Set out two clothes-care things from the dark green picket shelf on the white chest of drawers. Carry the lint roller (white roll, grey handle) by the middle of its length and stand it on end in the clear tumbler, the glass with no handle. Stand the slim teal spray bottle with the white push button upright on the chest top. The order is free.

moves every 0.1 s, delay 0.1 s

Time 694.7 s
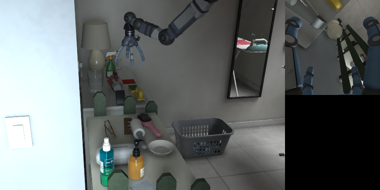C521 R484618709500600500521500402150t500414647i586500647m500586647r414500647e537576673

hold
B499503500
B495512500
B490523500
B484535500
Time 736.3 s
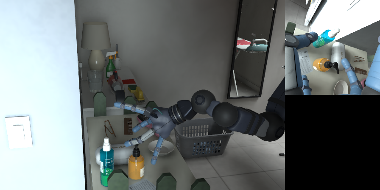C521 R496617466419555518522500598075t500451646i612500631m500542646r388500632e602605463

hold
R498503501t500501501m500499501
R487509502501500500500t500504500m500495500
R476517503501501499500t500505500
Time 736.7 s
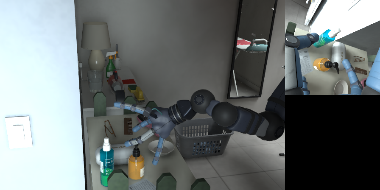C521 R496618466419556518522500598078t500453646i614500629m500546647r386500629e601605463

R468524504t500501500m500498500
R466529505499500498500t500506499i500500501m500492498r502500502
R470529506498500496500t500502500m500499500r500499500
R476525504497500495500t500504499m500495499r500500501
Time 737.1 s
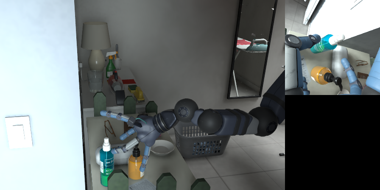C521 R484628468421558520523498597068t500457646i615500629m500541647r386500629e595601465

R483520503497500495500t500500501m500503501r499500499
R488514503498500496500
R494507502
Ri500500499r497500498
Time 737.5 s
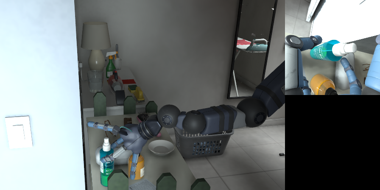C521 R476636470425563519524500597064t500460647i614500630m500540647r387500631e587595467

hold
Ri501500499r498500498
hold
hold
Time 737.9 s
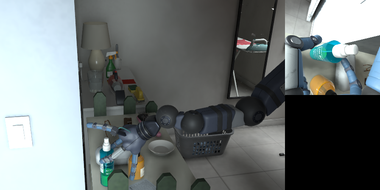C521 R476637470425564518524500597066t500459647i614500629m500541647r385500629e587595467

R500500499
hold
hold
hold
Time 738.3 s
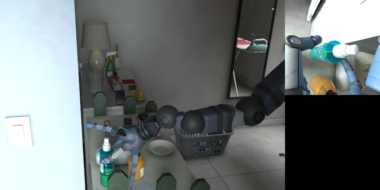C521 R476637470425564518524500597066t500459647i615500629m500541647r386500629e587595467

Rt500503500m500497500
Rt500506500m500495500
R500500499t500506500m500495500
Rt500506500m500495500
Rt500506500m500495500
Rt500506500m500495500
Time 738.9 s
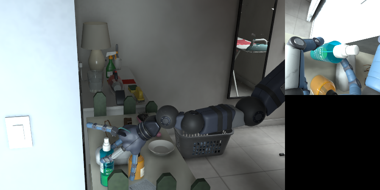C521 R476637470425564518524500597054t500466647i615500629m500536647r386500629e587595467

Rt500506500m500495500
Rt500506500m500495500
Rt500502499m500498499
Rt500507497i497500502m500489496r502500502
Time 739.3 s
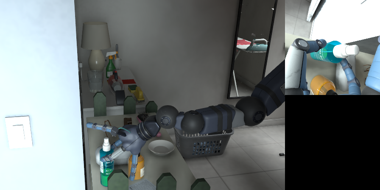C521 R476637470425564518524500597044t500472648i615500629m500532647r386500629e587595467

R500500501500500499500t500513494i494500505m500480492r506500505
Rt500517492i494500505m500475489
R500496500500500500500i494500505r506500505
R501485499502500501500i494500505r506500505
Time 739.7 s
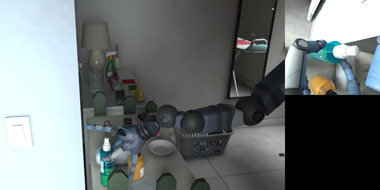C521 R476637470426565518524500597041t500473646i610500633m500531646r390500633e587594467

R502471499503499501500i493500505r506500505
R503458499504499501500i493500504r507500505
R504450502503499501500i493500504
R505444506500498503500i493500504
